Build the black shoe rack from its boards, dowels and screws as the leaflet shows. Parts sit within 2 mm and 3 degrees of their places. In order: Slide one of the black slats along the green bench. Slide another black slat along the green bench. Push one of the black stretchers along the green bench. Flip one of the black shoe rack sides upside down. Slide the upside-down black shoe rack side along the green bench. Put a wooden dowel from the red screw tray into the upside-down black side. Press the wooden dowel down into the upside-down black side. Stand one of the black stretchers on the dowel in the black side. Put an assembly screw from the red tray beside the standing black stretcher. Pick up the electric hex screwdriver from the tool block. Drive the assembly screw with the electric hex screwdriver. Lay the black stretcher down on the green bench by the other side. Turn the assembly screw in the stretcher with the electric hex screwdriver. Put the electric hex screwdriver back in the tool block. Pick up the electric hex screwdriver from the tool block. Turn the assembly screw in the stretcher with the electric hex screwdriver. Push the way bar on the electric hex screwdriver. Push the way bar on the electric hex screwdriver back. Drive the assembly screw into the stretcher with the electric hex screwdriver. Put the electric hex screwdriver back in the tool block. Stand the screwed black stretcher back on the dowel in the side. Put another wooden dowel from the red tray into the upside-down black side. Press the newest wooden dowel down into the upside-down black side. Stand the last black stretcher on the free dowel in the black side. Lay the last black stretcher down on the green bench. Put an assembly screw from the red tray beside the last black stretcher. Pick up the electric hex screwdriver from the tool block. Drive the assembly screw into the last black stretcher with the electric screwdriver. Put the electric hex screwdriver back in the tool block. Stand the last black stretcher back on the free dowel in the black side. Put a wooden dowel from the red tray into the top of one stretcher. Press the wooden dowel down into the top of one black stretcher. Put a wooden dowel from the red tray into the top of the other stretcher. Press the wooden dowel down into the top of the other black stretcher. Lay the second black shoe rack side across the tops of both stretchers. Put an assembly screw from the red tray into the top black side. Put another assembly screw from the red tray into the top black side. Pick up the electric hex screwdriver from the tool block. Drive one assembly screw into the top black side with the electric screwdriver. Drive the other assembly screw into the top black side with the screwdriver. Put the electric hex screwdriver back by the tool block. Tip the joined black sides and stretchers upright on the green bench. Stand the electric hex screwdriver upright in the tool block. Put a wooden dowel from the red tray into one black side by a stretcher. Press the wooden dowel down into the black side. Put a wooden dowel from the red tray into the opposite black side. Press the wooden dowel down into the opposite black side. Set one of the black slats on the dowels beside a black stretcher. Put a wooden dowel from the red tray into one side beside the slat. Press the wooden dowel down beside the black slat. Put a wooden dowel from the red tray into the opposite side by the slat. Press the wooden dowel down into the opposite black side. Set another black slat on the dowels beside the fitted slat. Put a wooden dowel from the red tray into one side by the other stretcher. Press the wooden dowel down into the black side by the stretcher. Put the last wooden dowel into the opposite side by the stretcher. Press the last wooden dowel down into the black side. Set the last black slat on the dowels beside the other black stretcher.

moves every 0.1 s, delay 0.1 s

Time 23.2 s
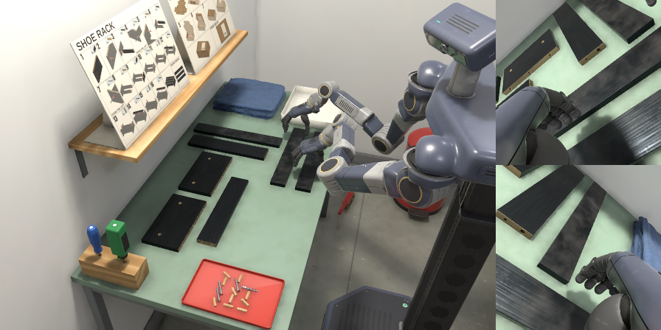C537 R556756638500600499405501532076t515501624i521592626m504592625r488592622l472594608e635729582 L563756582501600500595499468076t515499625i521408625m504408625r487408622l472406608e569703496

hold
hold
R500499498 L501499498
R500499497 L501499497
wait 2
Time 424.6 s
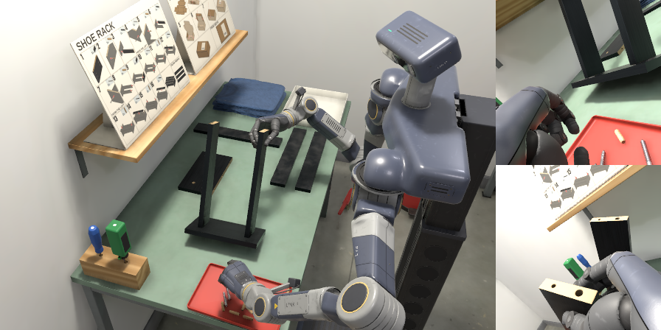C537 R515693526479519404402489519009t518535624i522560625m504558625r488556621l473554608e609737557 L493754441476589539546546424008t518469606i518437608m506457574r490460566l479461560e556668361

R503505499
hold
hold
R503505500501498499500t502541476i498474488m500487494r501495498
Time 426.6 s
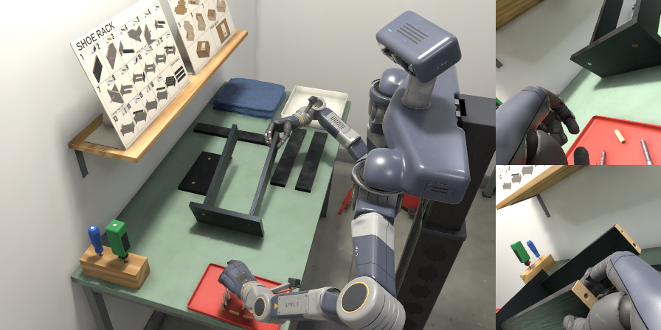C537 R528725568471542414405480522011t514532625i520560625m504557625r487554622l473555609e616738554 L493754441476589539546546424008t518469606i518437608m506457574r490460566l479461560e556668361

R508532516506502499500 L501500500
R508533514506503499500
R509533512506504499500
R510533509506505499500t500516495r500498499
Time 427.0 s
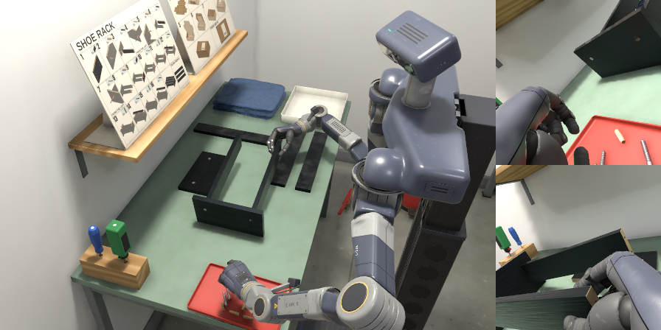C537 R531740576468549419405479525011t513532625i520560625m504557625r487554622l473555609e617738552 L493754441476589539546546424008t518469606i518437608m506457574r490460566l479461560e556668361

R510533508506505499500
R508529506504503499500
R505524504502502499500
R503516502
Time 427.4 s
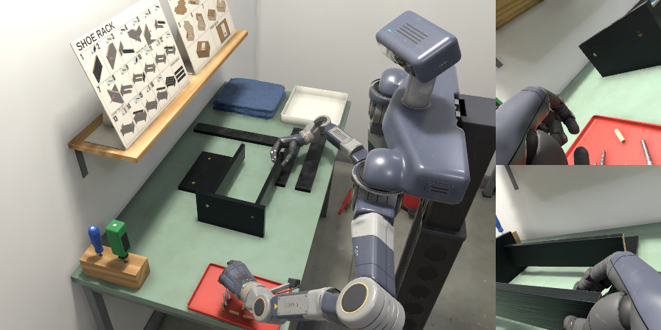C537 R534754579464554424407479530012t513532625i521560625m504557625r487554622l473555609e616739547 L493754441476589539546546424008t518469606i518437608m506457574r490460566l479461560e556668361

R502509501501500500500t501516495i500492498
hold
R501504500
hold
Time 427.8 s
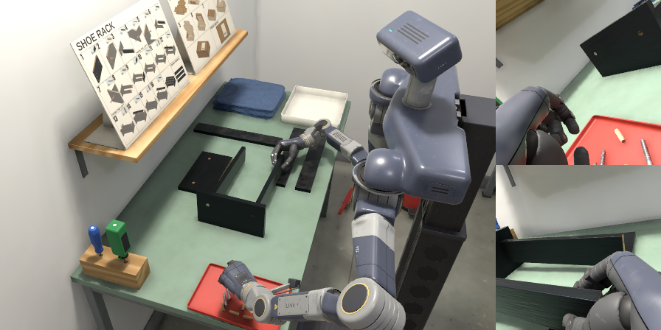C537 R535757579463555425407478530011t516533624i521561626m504558625r487555622l473555609e616739546 L493754441476589539546546424008t518469606i518437608m506457574r490460566l479461560e556668361

hold
Rt499520493i499487496m500495498r501497499
Rt501535483i499479491m500490495r501495498l500499500
Rt505548470i498471485m501486493r501493497l500498499
Ri498471485
Rt504548470i497470485m501485493r501492497
hold
Rm499485492
L502500501500497498500
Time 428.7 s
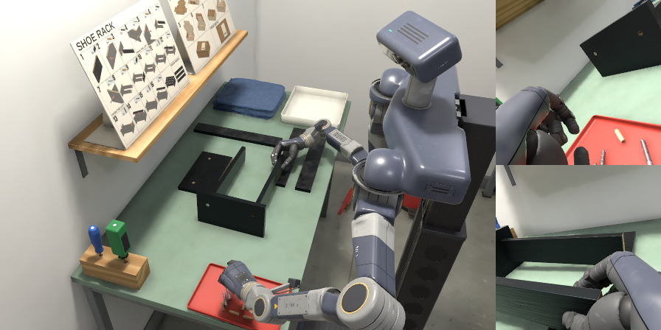C537 R535757579463555425407478530009t517535624i521560626m506557625r487554622l473553608e616739546 L493754441476589539546546424008t518469606i518437608m506457574r490460566l479461560e556668361

L504502502500493496500
L506503503500490494500
Ri498470484r502491496l501499500 L506504503500487493500
L506505503500485492500
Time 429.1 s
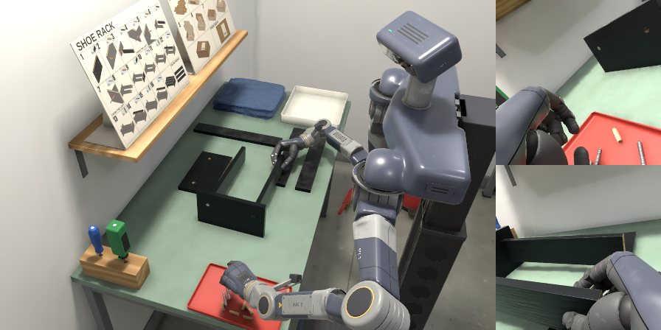C537 R535757579463555425407478530009t517535624i521560626m502557625r487554622l473553608e616739546 L494755442478590537555543429008t518469606i518437608m506457574r490460566l479461560e559670361

L507505503500485491500
L507505504500485491500
L507505504500485492500
Rt503548470r501492496 L507505504500485492500
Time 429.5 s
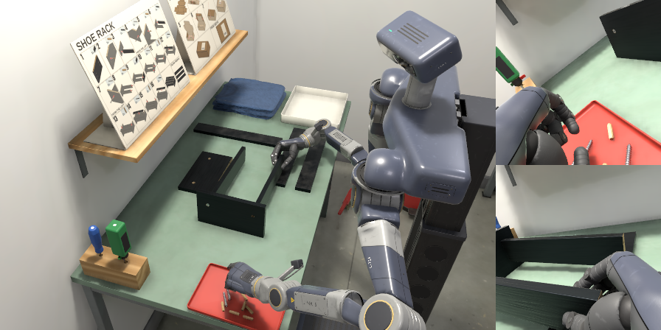C537 R535757579463555425407478530009t517535624i521560626m502557625r487554622l473553609e616739546 L497758443482593533575535444008t518469606i518437608m506457574r490460566l479461560e569680360

L507505504500485491500e517523506
L507505503500485491500e506513504
L506505503500485492500e500510504
L506506503500485492500e500513505
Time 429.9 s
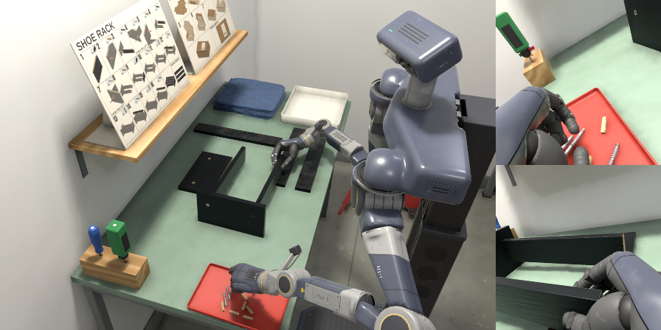C537 R535757579463555425407478530009t517535624i521560626m502557625r487554622l473553609e616739546 L500760444487595530590524463008t518469606i518437608m506457574r490460566l479461560e577690363

L506505503501485491500e501515506
L507505503501485491500e500516508
L507505504500486491500e495513506
Rt502547469 L506505503500487492500e490509504
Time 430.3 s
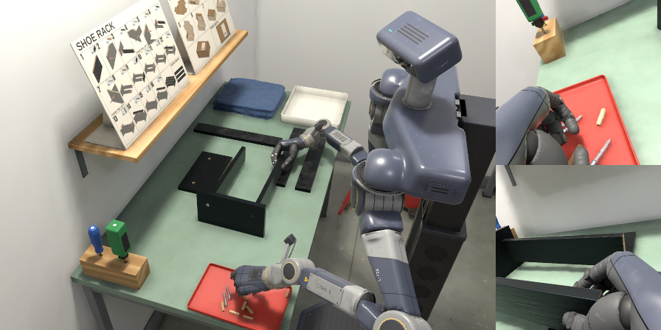C537 R535757579463555425407478530009t517535624i521560626m502557625r487554622l473553609e616739546 L503763445493596528598511485008t518469606i518437608m506457574r490460566l479461560e577696365

L505504503500489493500e488506503
L504503502500492495500e489503502
L502502502500495497500e491500501
hold
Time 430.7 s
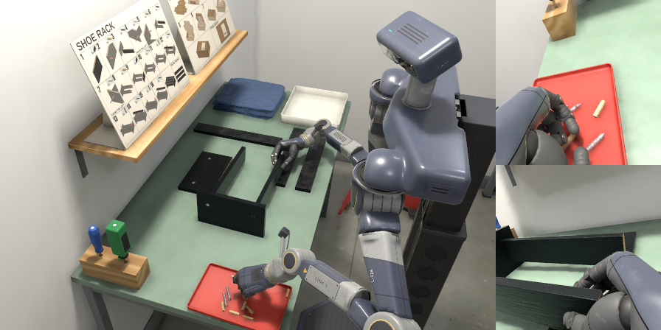C537 R535757579463555425407478530009t516535624i521560626m502557625r487554622l473553609e616739546 L505765446498596528600501502008t518469606i518437608m506457574r490460566l479461560e573699367

L501500500499499500500
hold
Rt501547470m503485492 L501499501500500500500
L501500501
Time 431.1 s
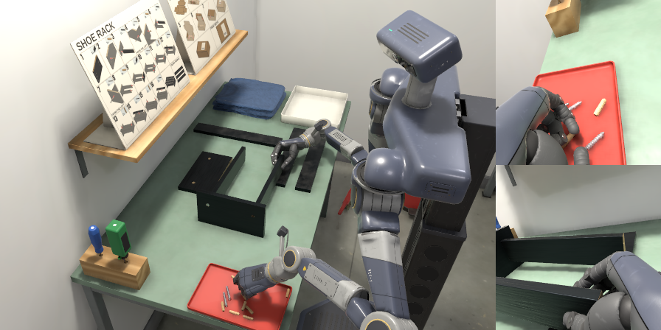C537 R535757579463555425407478530009t516535624i521560626m502557625r487554622l473553609e616739546 L505765446499596527600500505008t518469606i518437608m506457574r490460566l479461560e572699367

L501503500e496498499
Rm500486493 L501506500e493497499
L501509500e494499500
L501512501e495501501
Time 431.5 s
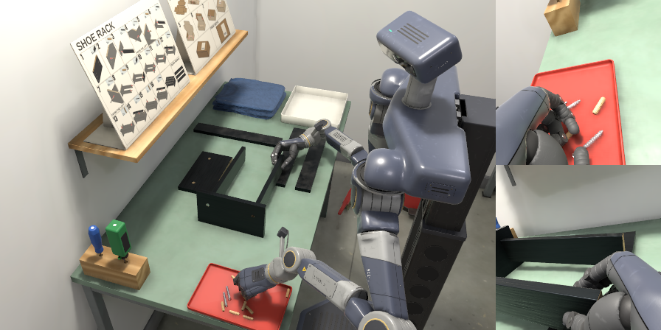C537 R535757579463555425407478530009t517535624i521560626m505557625r487554622l473553609e616739546 L505766446499596528600500505008t518469606i518437608m506457574r490460566l479461560e571699366

L501511501e495501501
L501509500e495499500
L501506500e494498500
L501504500e494497499
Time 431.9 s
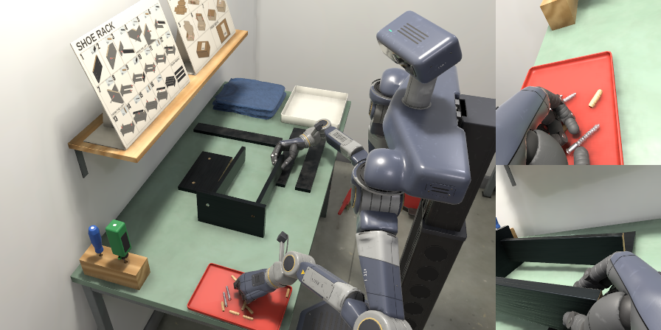C537 R535757579463555425407478530009t517535624i521560626m504557625r487554622l473553609e616739546 L506771446499596528600500504008t518469606i518437608m506457574r490460566l479461560e568699367

hold
hold
Lt500499500
hold
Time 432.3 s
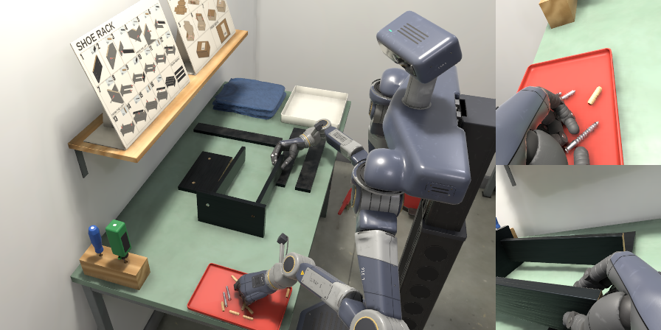C537 R535757579463555425407478530009t517535624i521560626m504557625r487554622l473553609e616739546 L506772446499596527600500505008t518469606i518437608m506457574r490460566l479461560e567698367

hold
Lt500498500i500503500
Rt500547471i498469484r502491496 Lt500496500i500505500
Lt500496500
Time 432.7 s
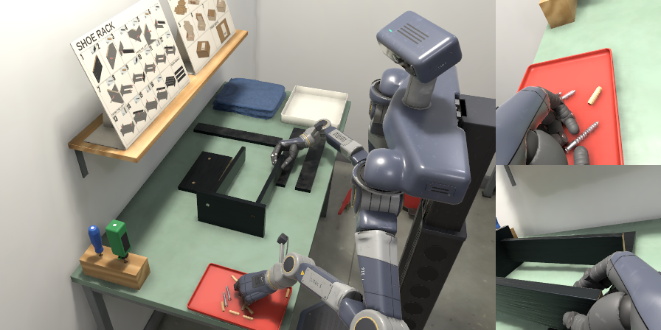C537 R535757579463555425407478530009t517535624i521560626m504557625r487554622l473553609e616739546 L506772446499596527600500505006t518468606i518438608m506457574r490460566l479461560e567698367

Li501505500
Lt500498500i501505500
Li501505500
Li500500499
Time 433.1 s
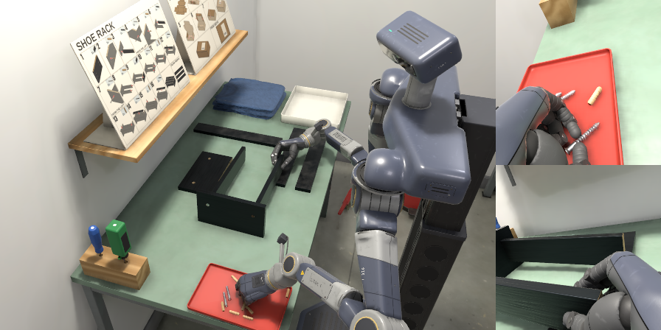C537 R535757579463555425407478530009t516535624i521560626m504557625r488554622l473553609e616739546 L506772446499596528600500505000t518464607i519444608m506457574r490460566l479461560e567698367

Lt500500498i500502498
L500501501t500498498i500503498m500500497r500500498l500500498
Lr500500497
Lt501497499i501504499m500500497l501500497
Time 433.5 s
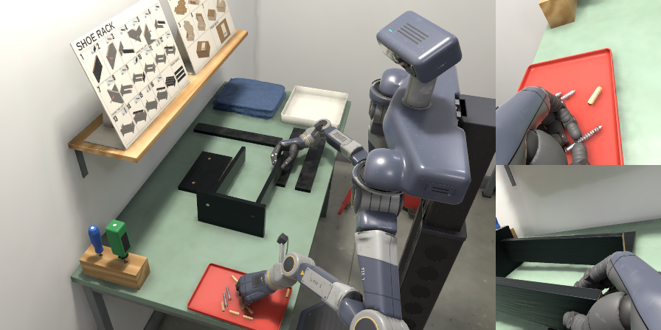C537 R535757579463555425407478530009t516535624i521560626m504557625r488554622l473553609e616739546 L506772446499596527600500505000t518464605i519445607m507456574r490460565l479461559e567698367

L501500500t501496499i501504499m500500497r500500497
Li501505498m500500497r500500497l501499497
Lt500495498m500500497
Lm500500497r500500497l500500498
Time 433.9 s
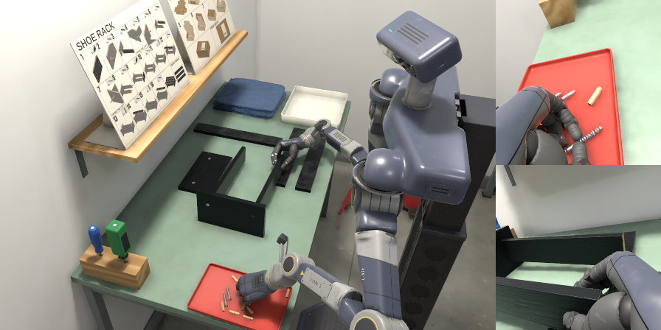C537 R535757579463555425407478530009t516535624i521560626m504557625r488554622l473553609e616739546 L505772446499596528600500505000t518464606i519446608m507456569r490460562l479461556e567698367

Li501505497m500500497l500500498
Rt499546471m501485492l502499500 Lm500500497r500499497l500500498
hold
Lm500499498l500499498
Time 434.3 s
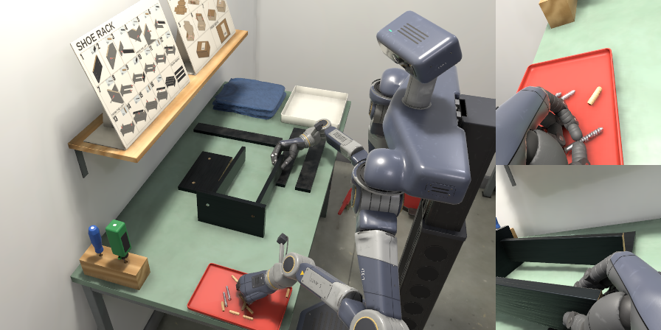C537 R535757579463555425407478530009t516535624i521560626m505557625r488554622l473553609e616739546 L506772446499596527600500505000t518463605i519447608m507456566r491460559l479460553e567698367

Rm498486493 Lm500499498r499499499
hold
hold
Lr500499499l500499499
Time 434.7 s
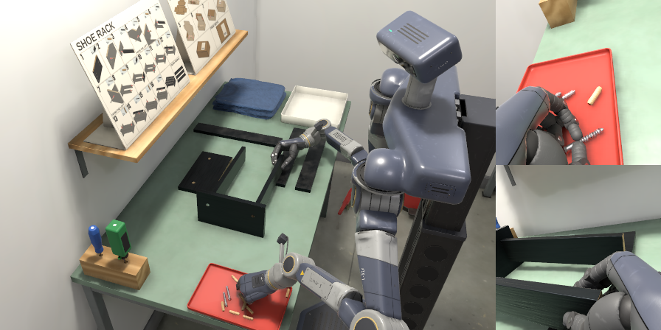C537 R535757579463555425407479530009t516535624i521560626m504557625r488554622l474553609e616739546 L506772446499596527600500505000t518463605i520447608m507455563r490458557l479459551e567698367

Rm502485492l500499499
hold
hold
Rm499486493l501500500
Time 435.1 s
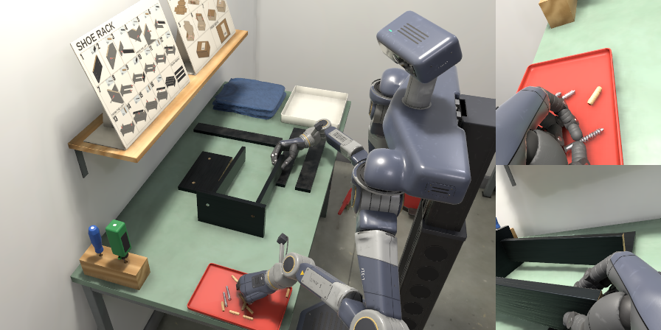C537 R535757579463555425407478530009t516535624i521560626m506557625r488554622l474553609e616739546 L506773446499596527600500505000t518463605i520447607m507455563r490458556l478458551e567698367

hold
L501499500i501506497r500499500
L501497500t501492496i501509494l500500501
L500494501t501490496i501510494
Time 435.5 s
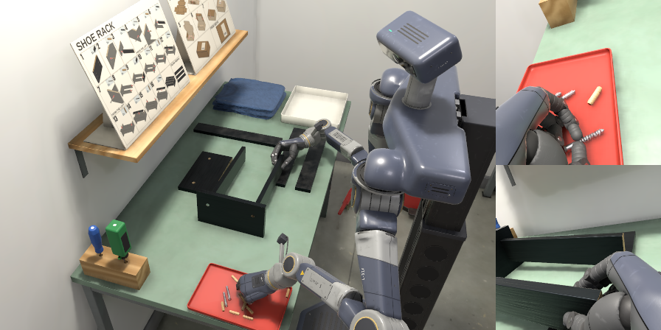C537 R535757579463555425407479530009t516535624i521560626m506557625r488554622l474554609e616739546 L506772446499596527600500505000t517463605i520447607m507455563r490457556l478458551e567698367

L500490501
L500486502500501499500t502489495i499510494
L500485510500503498500l501500500
L499486521500506497500
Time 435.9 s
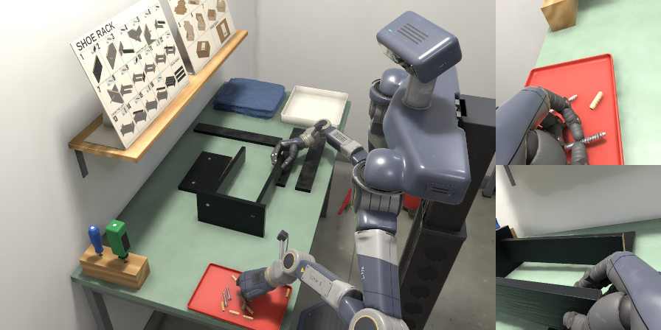C537 R535757579463555425407479530009t516535624i521560626m506557625r488554622l474554609e616739546 L506768446500596528600499504000t517463606i520447608m507455563r490457556l478458551e565696366

L498486533499509495500
L497486544499512493500e441493518
L497485550499514492500e436491526
L497485551499514492500e439489532
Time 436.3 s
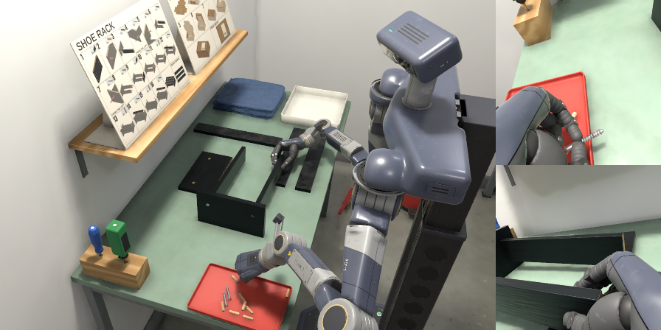C537 R535757579463555425407479530009t516535624i521560626m506557625r488554622l474554609e616739546 L505762460510596526599492491000t517463606i519447608m507455563r490457556l478458551e547693370

L498485549499514493500
L498486547499513493500
L499487541499511494500
L499489534500510495500e473490530
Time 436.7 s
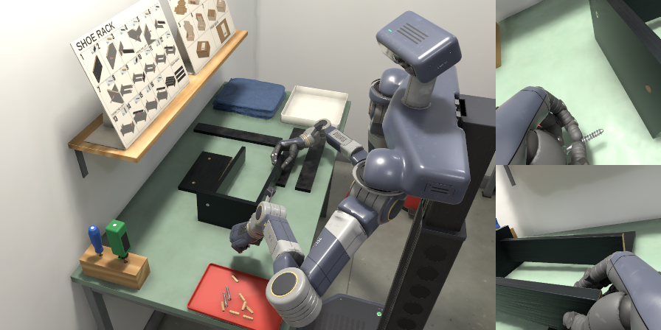C537 R535757579463555425407479530009t516535624i521560626m506557625r488554622l474554609e616739546 L504756481526594520594480471000t517463606i519447608m507455563r490457556l478458551e523688385

Rt499546472r501490495l499500500 L499492525500507496500e481491522
L500495518500505497500e488496516
L500497510e494498508
hold
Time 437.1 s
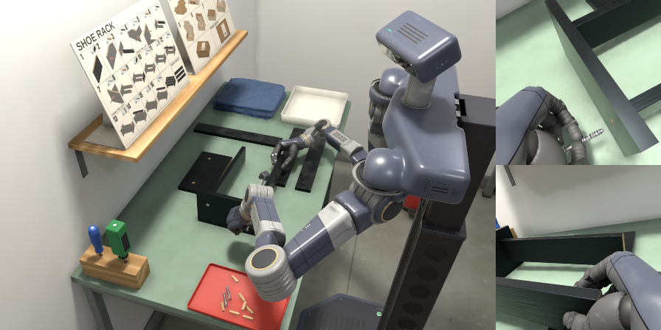C537 R535757579463555425407479530009t516535624i521560626m506557625r488554621l473554609e616739546 L504753493535592516588474460000t517463606i519447608m507455563r490457556l478458551e514685396

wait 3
L501500500
hold
L501500499
hold
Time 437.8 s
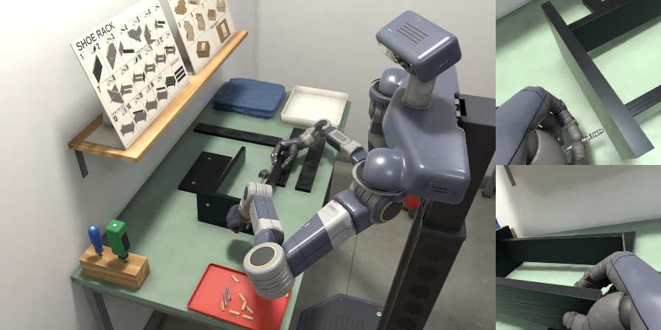C537 R535757579463555425407479530009t516535624i521560626m506557625r487554621l473554609e616739546 L504752494535592516588474460000t517463606i519447608m507455563r490457556l478458551e513685397

hold
L501500500
hold
L501500501
L501499503
L501499504
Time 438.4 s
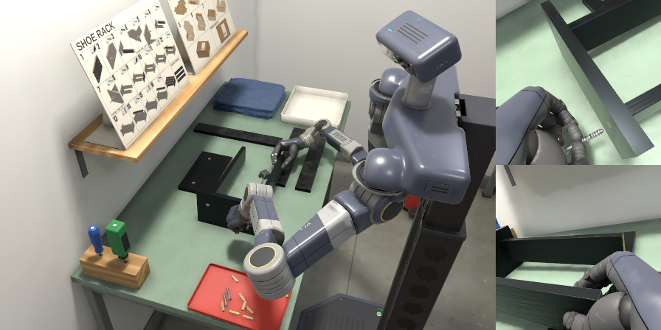C537 R535757579463555425407479530009t516535624i521560626m506557625r487554621l473554609e616739546 L504753494535592516588474460000t517463606i519447608m507455563r490457556l478458551e514685397

Ri498469483m499485492l500499500 L501499504
L501499503
hold
hold
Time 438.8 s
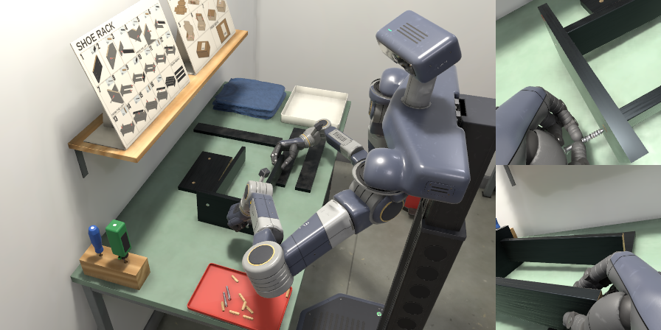C537 R535757580463555425407479530009t516534624i521560626m506557625r487554621l473554609e616739546 L504752495535592516588474460000t517463606i519447608m507455563r490457556l478458551e513685398

hold
L501499501
L501499502
L502500504
L502500505
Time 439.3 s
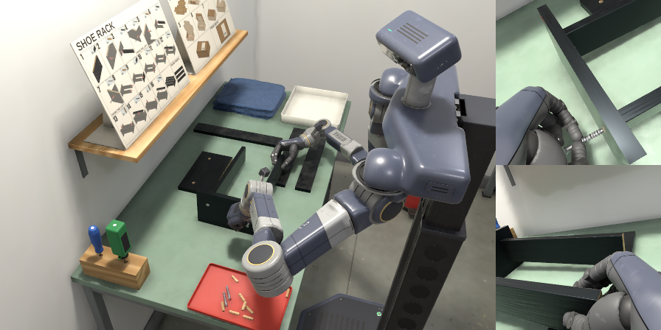C537 R535757580463555425407479530009t516534624i522560626m506557625r487554621l473553609e616739546 L504752496535592516588474460000t517463606i519447608m507455563r490457556l478458551e513685399

Rl501499499 L503500505
L503499506
L504499507
R501499500500500500500 L501500500500500500500
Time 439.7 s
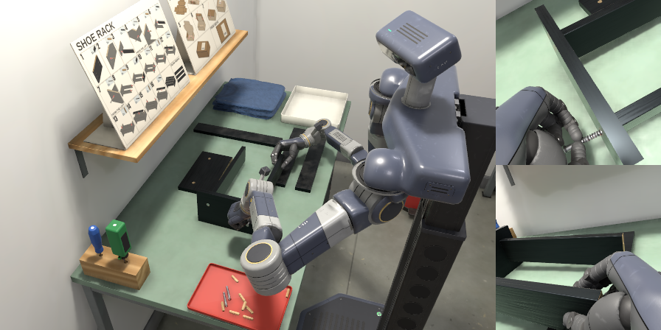C537 R535757580463555425407479530009t516534624i522560625m506557625r487554621l473553608e616739546 L504752497535592515588474461000t516463606i519447608m507455563r490457556l478458551e512686400

L501499499t504490495i502511492
hold
hold
hold
